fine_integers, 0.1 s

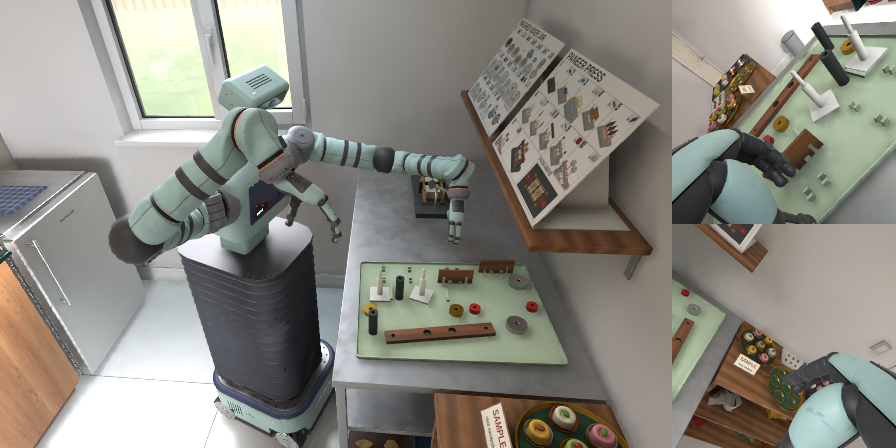R 456 -327 436, 0 0 -100, 100 0 0, 81, tips 13 -10 103, 18 89 104, 3 90 105. L 618 204 105, -1 1 -100, -37 93 1, 36, tips 12 -15 105, 20 -64 106, 6 -64 105. Base. Camera 790 -856 874, -39 72 -57, 89 45 -4
45568,-32709,43583,-22210,-22197,68,8060,1260,-1034,10330,1784,8898,10428,338,8962,10528,61794,20385,10539,5845,-30732,-132,3601,1244,-1504,10473,2009,-6372,10562,566,-6359,10518,0,0,0

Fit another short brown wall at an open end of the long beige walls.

45574,-32735,43571,-22200,-22193,73,8060,1258,-1031,10331,1784,8896,10429,337,8961,10529,63983,15559,9271,5995,-30770,4,3568,1261,-1418,10469,2014,-6383,10562,569,-6365,10514,10,0,1
